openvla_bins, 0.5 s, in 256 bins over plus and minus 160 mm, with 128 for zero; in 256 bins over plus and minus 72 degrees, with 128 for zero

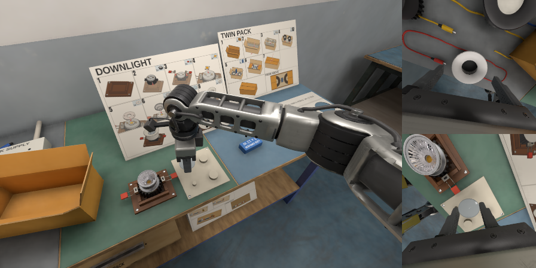R -40 78 533, 0 69 72, -10 -72 69, 46. L -582 283 309, 0 70 72, 81 -42 41, 110. Base. Head 6 46. Camera 1305, 0 -70 -72

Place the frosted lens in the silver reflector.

91 142 89 128 127 127 100 128 128 128 128 128 128 255 128 128 128 128 128
